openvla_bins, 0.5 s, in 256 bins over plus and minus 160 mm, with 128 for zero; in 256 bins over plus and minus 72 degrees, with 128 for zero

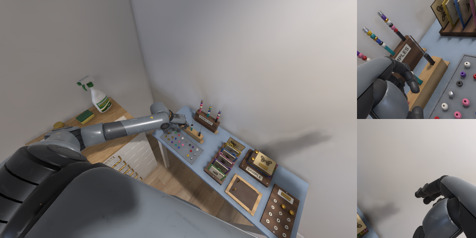R 542 33 222, 0 60 80, 37 -74 56, 96, tips 17 -13 122, 29 106 123, 6 107 125, -18 107 121. L 7 61 772, 0 60 80, -93 28 -21, 11, tips 17 -27 108, 26 -65 109, 6 -44 75, -13 -40 66. Base. Head 22 53. Camera 1572, 0 -60 -80

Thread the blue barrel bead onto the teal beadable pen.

128 128 128 128 128 128 255 128 128 128 128 128 128 128 128 128 128 128 128 109 168 178 128 122 120 29 128 128 128 128 128 128 128 128 128 128 128 128 128 128 128 128 128
